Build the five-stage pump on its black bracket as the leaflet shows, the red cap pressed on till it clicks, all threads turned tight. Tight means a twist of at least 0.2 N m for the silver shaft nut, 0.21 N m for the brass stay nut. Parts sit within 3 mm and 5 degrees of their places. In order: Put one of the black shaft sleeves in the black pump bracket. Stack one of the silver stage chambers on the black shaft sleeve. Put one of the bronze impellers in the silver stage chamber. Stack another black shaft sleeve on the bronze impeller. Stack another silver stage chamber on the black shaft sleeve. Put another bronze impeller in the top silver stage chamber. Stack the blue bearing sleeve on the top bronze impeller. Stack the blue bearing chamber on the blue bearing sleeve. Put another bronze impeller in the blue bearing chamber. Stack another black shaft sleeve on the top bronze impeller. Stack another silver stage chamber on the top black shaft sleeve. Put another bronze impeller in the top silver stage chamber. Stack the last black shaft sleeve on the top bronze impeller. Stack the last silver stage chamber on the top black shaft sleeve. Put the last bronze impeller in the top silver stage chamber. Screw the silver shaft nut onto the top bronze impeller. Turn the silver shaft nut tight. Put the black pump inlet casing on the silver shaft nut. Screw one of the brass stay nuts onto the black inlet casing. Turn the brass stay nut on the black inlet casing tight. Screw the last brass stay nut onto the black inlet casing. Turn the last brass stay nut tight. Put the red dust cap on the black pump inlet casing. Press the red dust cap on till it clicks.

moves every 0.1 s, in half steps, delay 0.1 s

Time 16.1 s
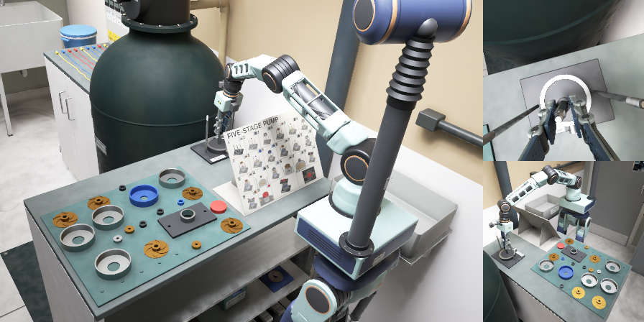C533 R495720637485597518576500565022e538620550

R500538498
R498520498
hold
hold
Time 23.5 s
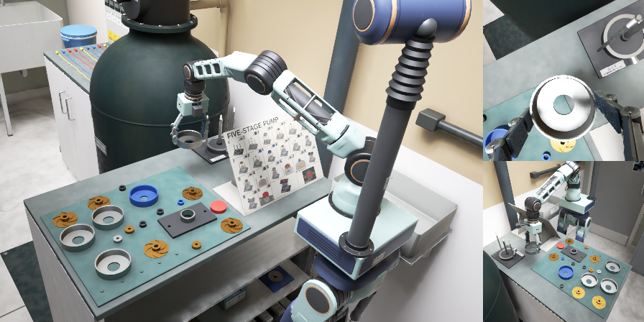C533 R469697596492599513589500547099e526603520

R548436570502522500500
R552446575502522500500
R553456581500524500500
R553470585500522500500
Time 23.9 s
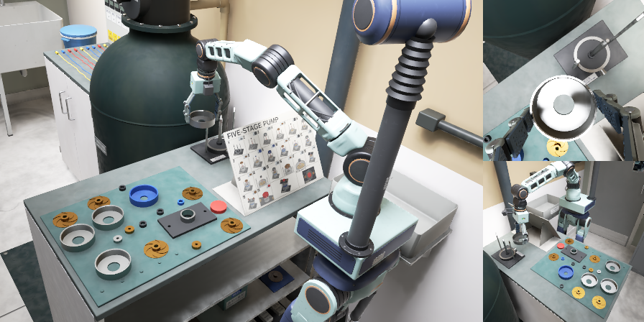C533 R480685612495599515595500531099e531603530

R553482591500520500500
R551494591500520500500
R547504586502518500500
R531520561502510502500
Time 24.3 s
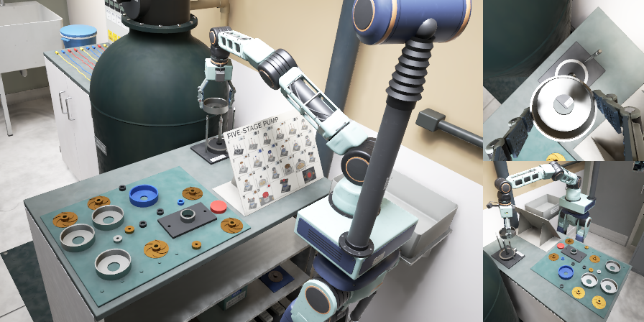C533 R492682631498599514599500515099e537615547

R514530527502504502500
R503518508
R500502500
hold
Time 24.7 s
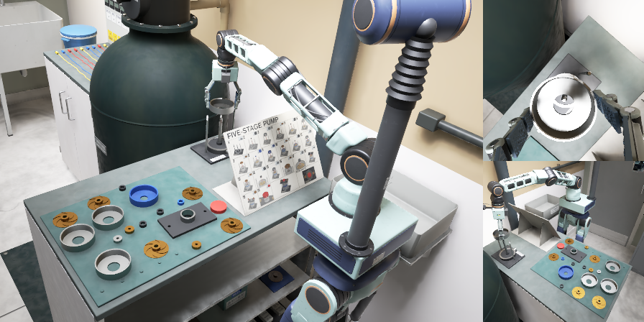C533 R495687638498599515599501512099e538618549

hold
hold
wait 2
R498496498
hold
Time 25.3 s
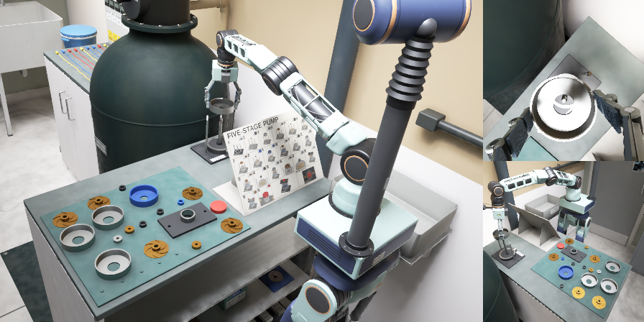C533 R495687638498599515599500512099e538618549

hold
hold
R502520500
R502548500
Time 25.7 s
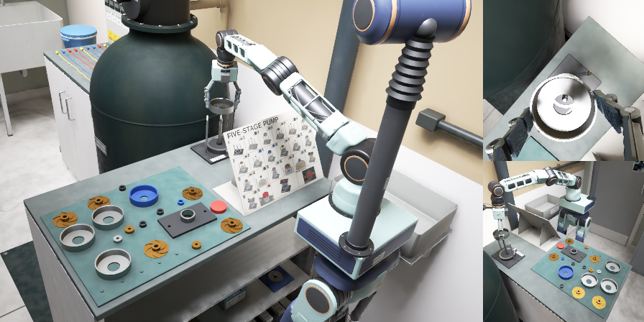C533 R495689638498599515599501512099e538618549

R500574500e480526498
R500592500
R502600500
R502598498500500500500
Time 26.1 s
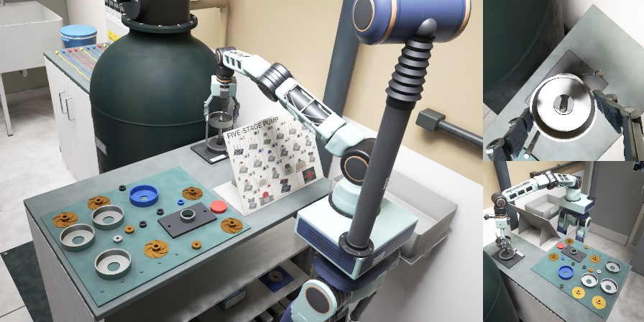C533 R495708638498599515599500512099e535625549

R500588498
R500574500
R500548500
R500524500
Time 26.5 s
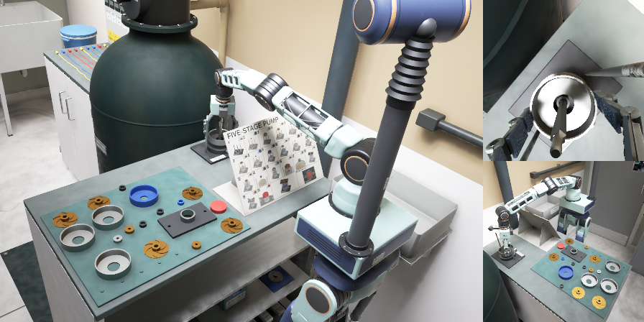C533 R495725638498599515599500512099e534633551

R500512498
R500506500
hold
hold
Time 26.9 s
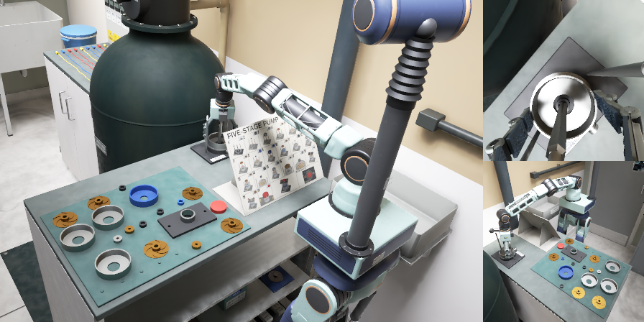C533 R495728638498599515599500512099e534635551

hold
R500500498500500500512
hold
hold
hold
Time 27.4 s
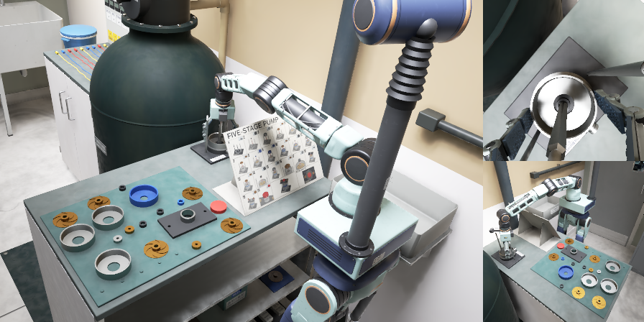C533 R495727638498599515599500512110e534635551

hold
hold
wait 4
R500500502
hold
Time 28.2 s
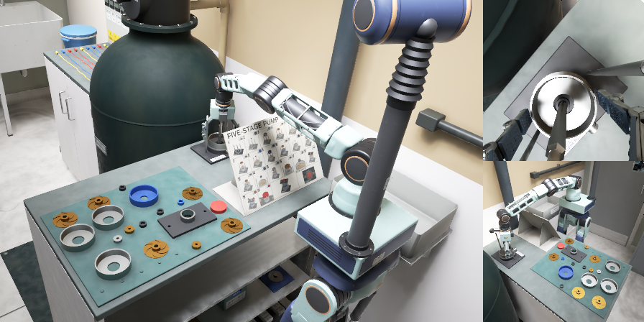C533 R495727638498599515599500512112e534635551

R502502500
hold
R500500500
R498496500
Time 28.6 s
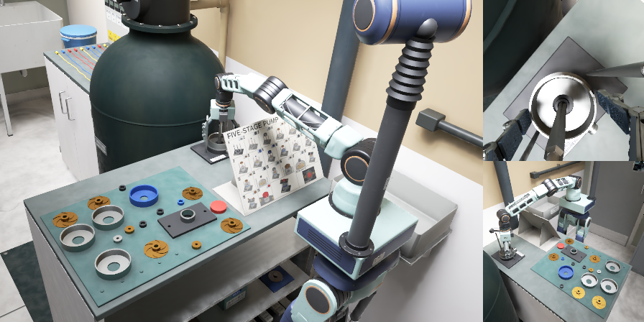C533 R495728638498599515599500512112e534635551

R500476500
R500452500
R500424500
R500406500
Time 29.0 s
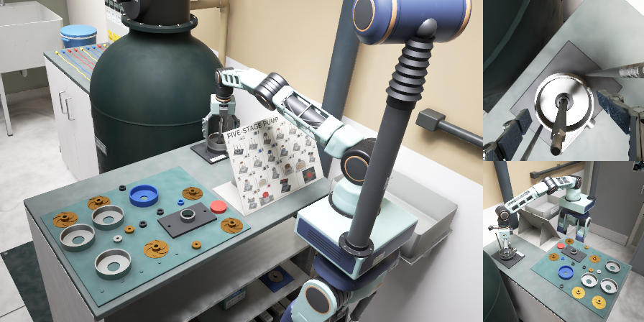C533 R495718638498599515599501512112e534629550

R500394500
R500396498
R501400490500498500500
R498408476500494500500e499446470
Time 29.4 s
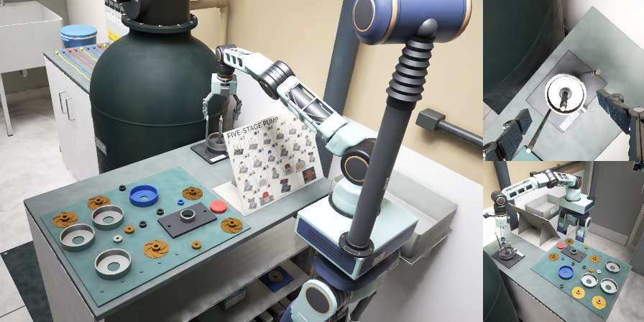C533 R495695637497599516599501512112e537618548

R491432443500486500500
R483462414502480498500
R474490401504478498500
R468510403502478500460
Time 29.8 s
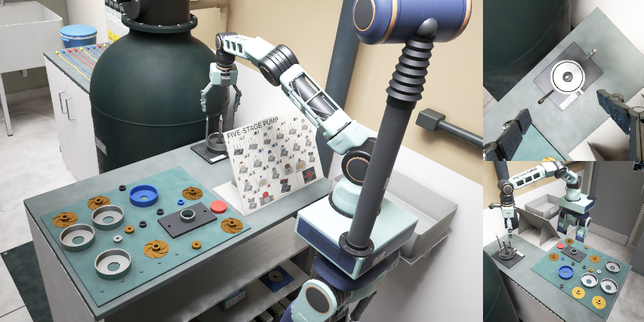C533 R492685620495598517597501526112e533601531

R464526407502478500460
R461532410502478500460
R460534408502476500460
R462536408502476500460e491482443
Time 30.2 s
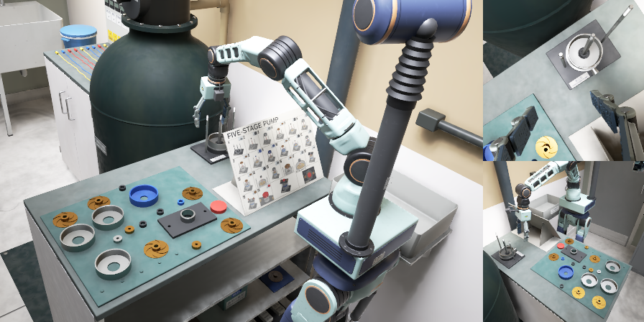C533 R483692600491598518591501542080e532593516

R463536413502478500464
R461540410502478500500
R463544413502478500500
R467546413502476502500
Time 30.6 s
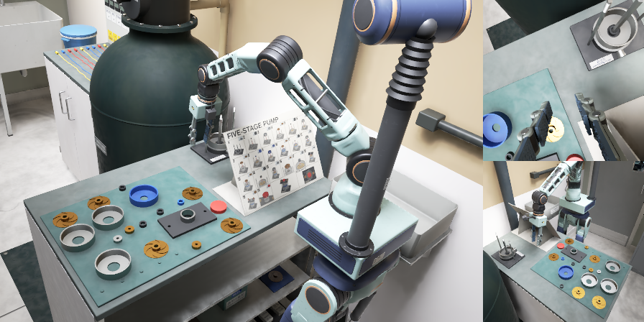C533 R475700580488598518582500557044e530590506

R479552412502478502500
R491556417502480502500
R502564424502480502500
R514570435500484502500
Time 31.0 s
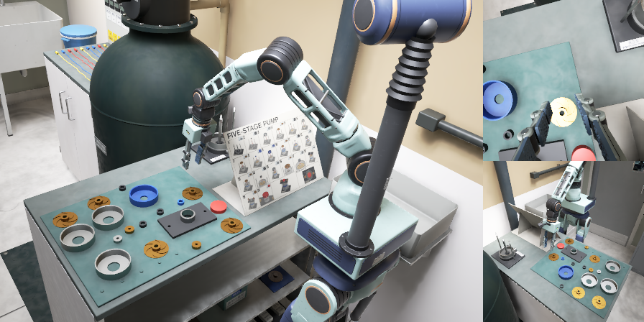C533 R473713562483597518571499570044e530589500

R511562461500492500500
R505550484
R500530496
hold
